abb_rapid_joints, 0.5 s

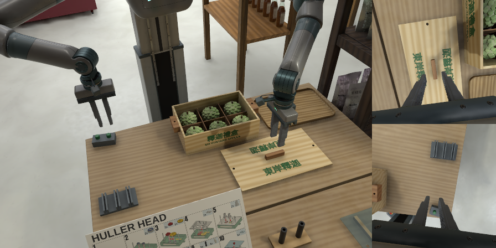R joints 69 72 -100 132 -116 73 -109, 386 -361 945, 0 0 -100, -10 -100 0, 26. L joints 73 32 -109 79 80 -61 -42, 640 228 833, 0 0 -100, -100 7 0, 45. Torso joints 868. Base. Camera 1349 -341 1692, -72 22 -66, 35 93 -8
T_ROB_R: MoveAbsJ [68.7,71.9,-99.9,132.2,-116.2,72.6,-109.3], vmax, fine, tool0;
T_ROB_R: g_MoveTo 26.3;
T_ROB_L: MoveAbsJ [73.3,31.7,-108.6,78.5,80.0,-60.6,-42.2], vmax, fine, tool0;
T_ROB_L: g_MoveTo 45.2;
Set_torso [868.3];
Set_base [0.0,0.0,0.0];

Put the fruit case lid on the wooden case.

T_ROB_R: MoveAbsJ [68.8,71.9,-99.9,132.3,-116.1,72.6,-109.3], vmax, fine, tool0;
T_ROB_L: MoveAbsJ [65.4,27.0,-108.5,66.7,78.6,-54.5,-46.9], vmax, fine, tool0;
Set_base [0.0,0.1,0.0];
